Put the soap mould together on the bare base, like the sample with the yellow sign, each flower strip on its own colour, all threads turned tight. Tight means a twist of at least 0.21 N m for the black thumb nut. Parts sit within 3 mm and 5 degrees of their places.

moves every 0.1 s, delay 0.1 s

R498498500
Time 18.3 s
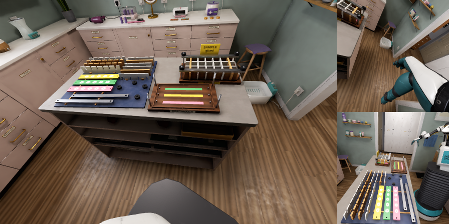C550 R618564282500600500552500585096t515488623i521606624m504606625r487607622l472604602e581483190 E533544

E491501
E468502
E435504
E401507
E374509
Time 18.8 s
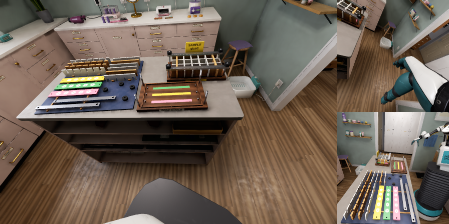C552 R604563305500600500534500594096t515488623i521606624m504606625r487607622l472604602e588483207 E521545

E358510
E357510
E370509
R499498499 E397507
E433504
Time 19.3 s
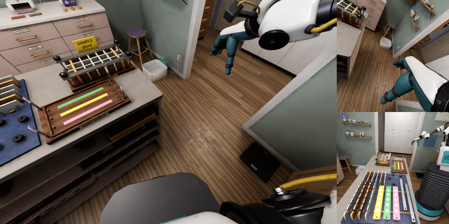C555 R532563355500600500467500594096t515488623i521606624m504606625r487607622l472604602e581482269 E481548

hold
hold
hold
hold
hold
hold
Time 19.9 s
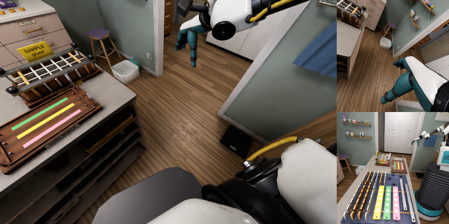C555 R517562358500600500455500589096t515488623i521606624m504606625r487607622l472604602e576482279 E474548

hold
R499499499
hold
Re508502506
Re510500508
Re511499510
R500500498e510499511
Re511499512
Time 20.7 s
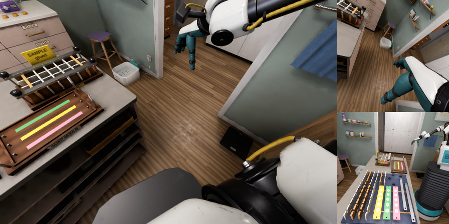C554 R516566360500600500455500589096t515488623i521606624m504606625r487607622l472604602e578485283 E474548

Re511498512
Re511497513
Re511496514
R499499499e510495514
Re509495514
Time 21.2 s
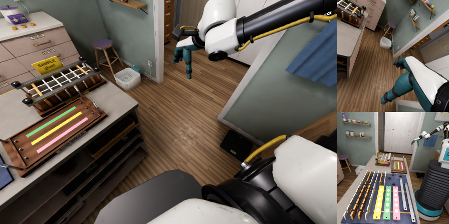C553 R514576364500600500455500589096t515488623i521606624m504606625r487607622l472604602e579491292 E474548

Re508495514
Re507494513
Re506493513
Re505493513
Re504492512
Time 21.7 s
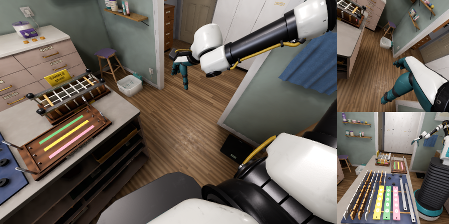C551 R512588368500600500455500589096t515488623i521606624m504606625r487607622l472604602e579499302 E474548

Re503492512
Re502491511
Re501491511
Re500491511
Re500491511
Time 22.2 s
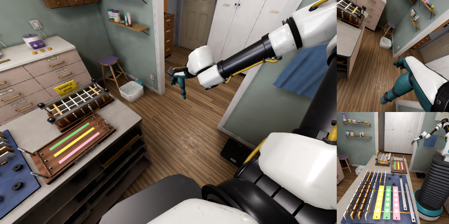C549 R510601371500600500455500589096t515488623i521606624m504606625r487607622l472604602e576506311 E474548

R499498498e499490510
Re498490510
Re498491509
Re498493508
Re499495506
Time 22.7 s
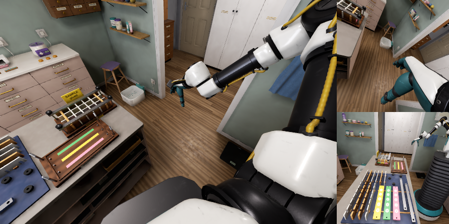C548 R509612372500600500455500589096t515488623i521606624m504606625r487607622l472604602e573512317 E474548

R499498499e499496505
Re500497503
R499497499
Re502500501
hold
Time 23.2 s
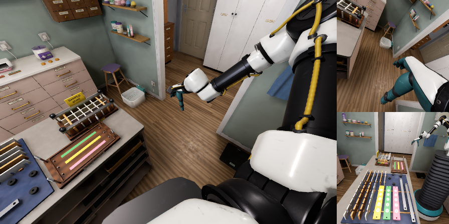C548 R509617373500600500455500589096t515488623i521606624m504606625r487607622l472604602e572514319 E474548

hold
hold
hold
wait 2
B501503504
B502509512
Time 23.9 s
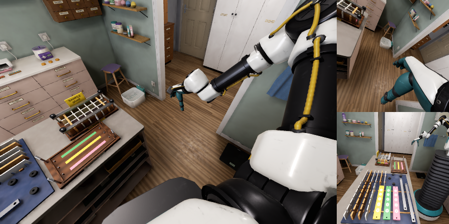C548 R509617373500600500455500589096t515488623i521606624m504606625r487607622l472604602e571515319 E474548

B503515522
B504522531
B505528540
B506534548
B507539555
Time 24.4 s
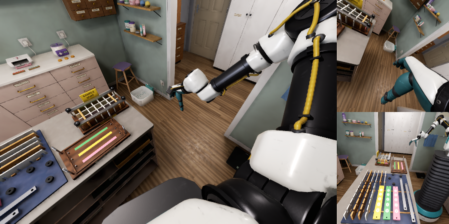C548 R508617372500600500455500589096t515488623i521606624m504606625r487607622l472604602e567514320 E474548

B508544562
B508548569
B508552575
B509556579
B509558582
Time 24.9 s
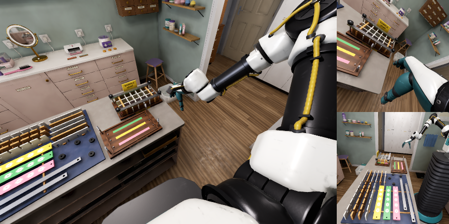C548 R509617372500600500455500589096t515488623i521606624m504606625r487607622l472604602e565514320 E474548

B509560584
B509561586
B509562587
R500498498 B509561587
B509561586
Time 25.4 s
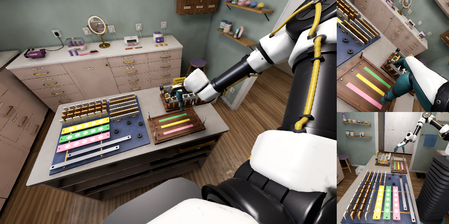C548 R509617372500600500455500589096t515488623i521606624m504606625r487607622l472604602e566514320 E474548

B508559584
B508556580
B508552575
B508549569
B507545563
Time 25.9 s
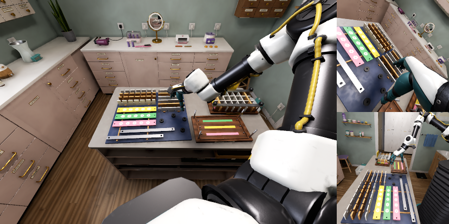C548 R510617372500600500455500589096t515488623i521606624m504606625r487607622l472604602e569515320 E474548

B507539555
B506534549
B505528541
B504522532
B503516522
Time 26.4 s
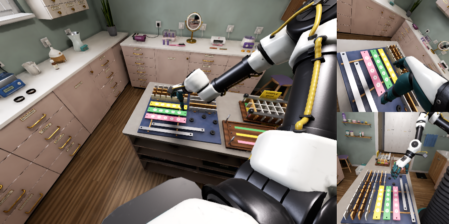C548 R510617373500600500455500589096t515488623i521606624m504606625r487607622l472604602e572515319 E474548

B502509513
hold
hold
hold
hold
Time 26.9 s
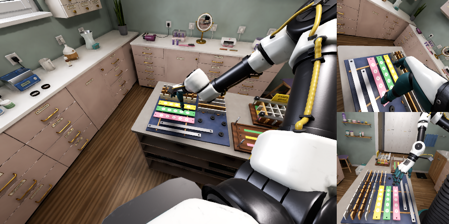C548 R510617373500600500455500589096t515488623i521606624m504606625r487607622l472604602e573515319 E474548

hold
hold
Ri499500500m500496500
Ri497500500m500476497r500484501l500495502
Ri496500500m501450480r500456492l502471507
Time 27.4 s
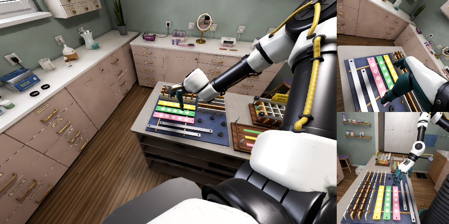C548 R509617373500600500455500589096t515488623i521606624m504603625r487606622l472604602e572515319 E474548

Ri495500500m502446456r502438465l506442491
Rm502467457r503453448l507442463
Rm501488475r502480458l505469455
Rr501497481l501493468
Rm500499495l500500490
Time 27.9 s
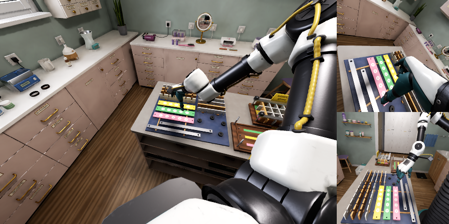C548 R509617373500600500455500589072t515488623i515605624m506544579r490540571l479538567e572514319 E474548

Rr500500498l501500498
Rr500500498l501500498
Rr500500498
Rr500500498
R500498499l500500499
R501497500501500500500r500501499l500501499
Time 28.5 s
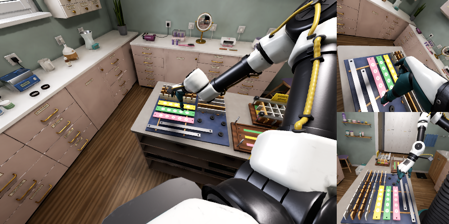C548 R509617373500600500455500589072t515488623i515605624m506544575r490539567l479538560e572515319 E474548

R502496501
R503495503502499501500
R505493504503499501500
R507492505504499501500
R508491505505499500500
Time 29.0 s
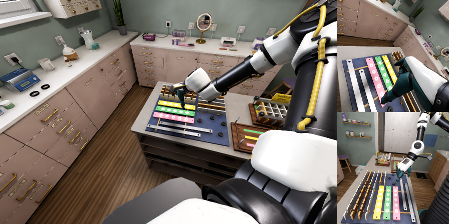C548 R511615374499600503454497589072t515488623i515605624m506544575r490540566l479539560e577516317 E474548

R509490506506498500500
R511489507507498501500
R512489508507498501500
R514488508508499501500
R515487509508499500500
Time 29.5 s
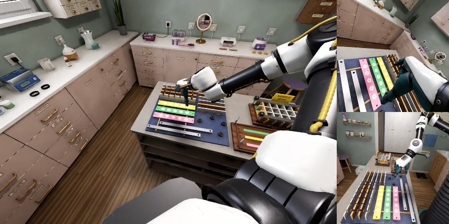C548 R516611379497599513452488587072t515488623i515605624m506544575r490540566l479539560e587522313 E474548

R515488509509498500500
R516488509510498500500
R516489509510499500500
R517489508510499500500
R517490508511499500500
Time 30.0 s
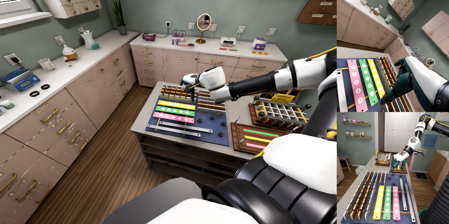C548 R524606384496596527450475583072t515488623i515605624m506544575r490540566l479539560e599535306 E474548

R516490507511500500500
R516492507511500499500
R515493507511501498500
R514495506511501498500
R512495506511501498500
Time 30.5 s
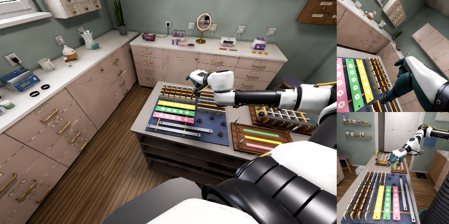C548 R532602389497590544450461577072t515488623i515605624m506544575r490540566l479539560e607555298 E474548

R510497505511502499500
R508498505510502498500e497557482
R506499504510503498500e491561483
R503500503509502498500e487562486
R500501503509503497500
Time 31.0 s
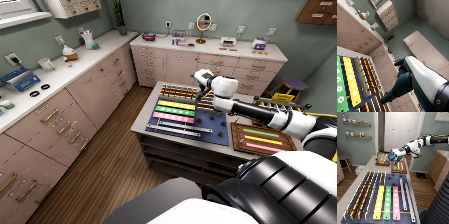C548 R537601391501581558451450571072t515488623i515605624m506544575r490540566l479539560e606581290 E474548

R498502503508503497500
R495503502507503497500
R492502502506503497500
R489502501505503497500
R486501501505502497500
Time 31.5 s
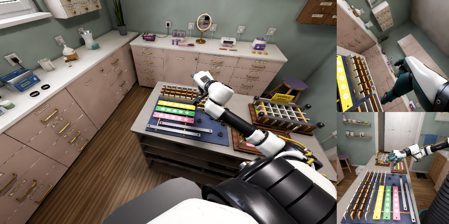C548 R536602393507574567452444567072t515488623i515605624m506544575r490540566l479539560e591606286 E474548

R485501501504502497500
R486499502504504498500
R489497503504507498500
R491494503503510498500
R492493502501511498500
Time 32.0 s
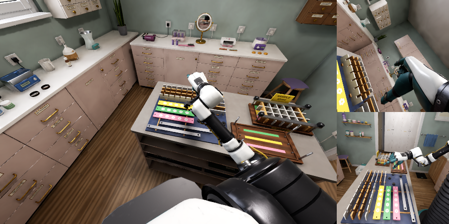C548 R531602394515569571454441567072t515488623i515605624m506544575r490540566l479539560e570622285 E474548

R491496502499512499500
R491507502494513503500
R489523501487515510500
R487536499481516516500
R482542496478516519500
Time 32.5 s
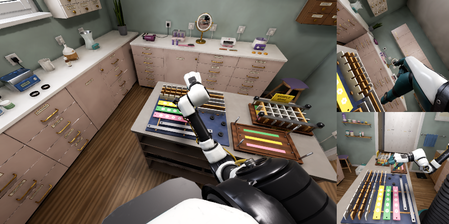C548 R528607395524577559474447581072t515488623i515605624m506544575r490540566l479539560e547628288 E474548

R479539492479515517500
R476534489480514515500
R474529488482513513500
R474523487484511512500
R475519487485509510500
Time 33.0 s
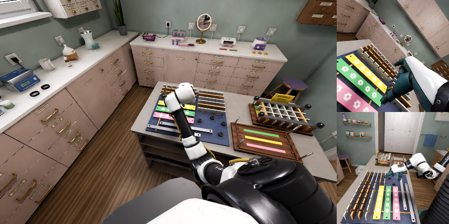C548 R517625390512596525505474596072t515488623i515605624m506544575r490540566l479539560e529627290 E474548

R478515487487508508500
R480511489489507506500
R484508490491505505500
R487505492493504504500
R491503493
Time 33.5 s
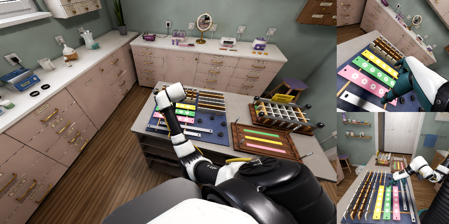C548 R508632384502600506518494598072t515488623i515605624m506544575r490540566l479539560e521625291 E474548

R494501495498502501500
hold
hold
hold
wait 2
R499497498
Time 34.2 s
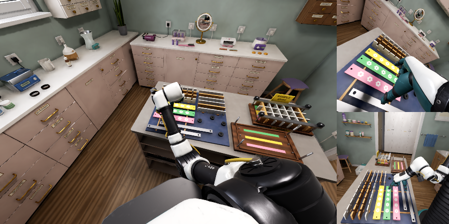C548 R506633382500600503521497598072t515488623i515605624m506544575r490540566l479539560e519625290 E474548

R499496498
hold
hold
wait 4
R499508498500499501500t500508502i500486502
R499519498t500512502i500483502
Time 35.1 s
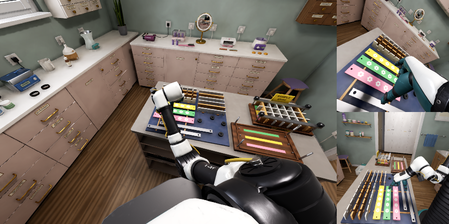C548 R506633382500600503521497598072t515488623i515605624m506544575r490540566l479539560e519625290 E474548

R500530498t500512501i500485501
R500533499500500499500t500511500i500491500
R500533499t500509500i500496500
R499529499t500499500i500499500
R499525498t500508500i501489499m500500498r500500498l500500499
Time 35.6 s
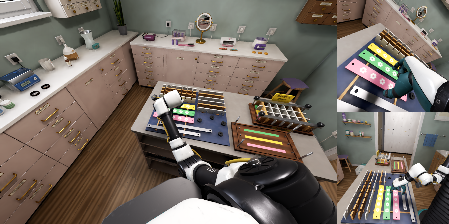C548 R505647382500600502520498598044t515506625i515585626m506544575r490540566l479539560e522628285 E474548

R499520498t500502500i500499500m500499500r499500500l500499500
R500512498t500502499i500501500r499500500l500499500
R500504499i500503500m500500501r500500501l500500501
Rt500502500i500501500
hold
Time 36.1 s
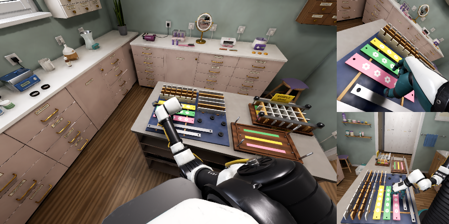C548 R506655382501600502520498598041t515507624i515583625m506543574r490540566l479539560e523629283 E474548

Rt500502500
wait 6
Rt500499500i500502500
Rt500495501i500507501
Rt500487501i500514500
Rt500482499i500517498
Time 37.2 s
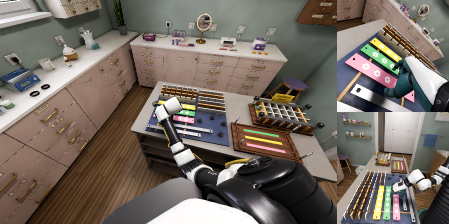C548 R506655382500600502520498598045t515506625i515589626m506544574r490540566l479539560e523629283 E474548

Rt500484498i500514498
hold
hold
Ri500501500
hold
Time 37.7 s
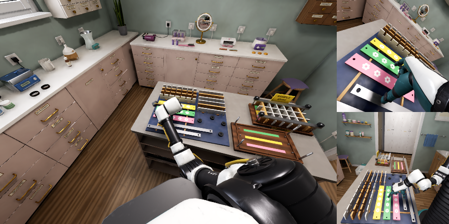C548 R506655382500600502520498598072t515488623i515606624m506544574r490540566l479539560e523629283 E474548

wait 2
R500501499499500501500t500515501i500488502
R501505498498500501500t500516500
R501509498t500514498i500487500
R500510498499500500500t500509492i500489491
R499507499t500510486i500489486
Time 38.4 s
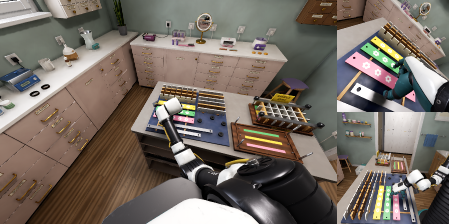C548 R506657382500600500520500598047t515505623i515590625m506544574r490540566l479539560e524629283 E474548

R499502499t500503495i500496492
Rt500503493i500497493
Rt500505497i500495498m500500499r500500499l500500499
Rt500502495i500498496m501500500
Rt500505498i501496500m500500499
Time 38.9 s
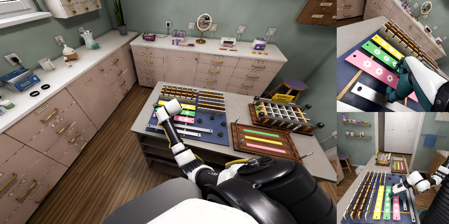C548 R506659382500600500520500598032t516515611i515579612m506544574r490540566l479539560e524629283 E474548

Rt500499500i500502500m500500501
Rt500499500i500502500r500500501
hold
hold
Ri500500499m500500499
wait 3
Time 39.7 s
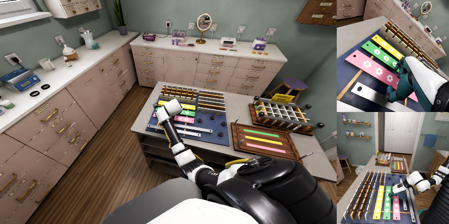C548 R506659382500600500520500598033t516514609i516580610m506544574r490540566l478539559e524629283 E474548

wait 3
R500504499
R500510500
R500514499
R499512499t500501498i500499499
R499508499t500503499i500497499r500500499
R499504499t500501499i500499499
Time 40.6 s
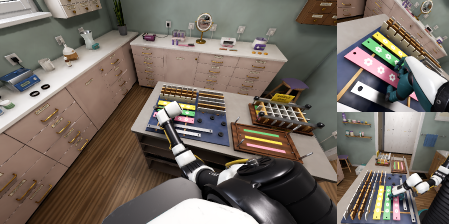C548 R506664382500600500520500598032t516515608i516580609m506544574r490540566l478539559e524629282 E474548

R500502499t500500499i500499498
hold
hold
Rr500500501
Rt501505499i501496500
hold
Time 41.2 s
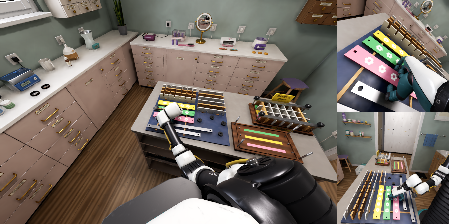C548 R506665382500600500520500598030t516515607i516578607m506544574r490540566l478539559e525630282 E474548

Ri500495501
R499499499t500501500i500500501
Rt500501500i500498500r500500499
Rt500504499i501496498m500500497r500500497l501501498
Rt500505499i501495498
Rm500500497r500500497l501501497
Rm500500497r500500497
